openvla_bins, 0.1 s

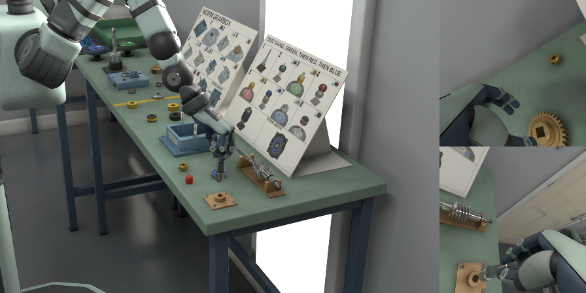R 0 17 1342, -2 91 41, 94 15 -30, 6, tips 13 31 104, 19 49 105, 5 50 106, -8 35 50. L -230 -367 2271, 0 91 42, -52 35 -77, 44, tips 12 -11 105, 20 -67 105, 5 -68 105, -9 -34 55. Base. Camera 695, 1 -91 -42

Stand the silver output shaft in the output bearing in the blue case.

125 121 136 128 115 122 0 128 128 128 128 127 128 128 127 128 128 128 128 128 128 128 128 128 128 141 128 128 128 128 128 128 128 128 128 128 128 128 128 128 128
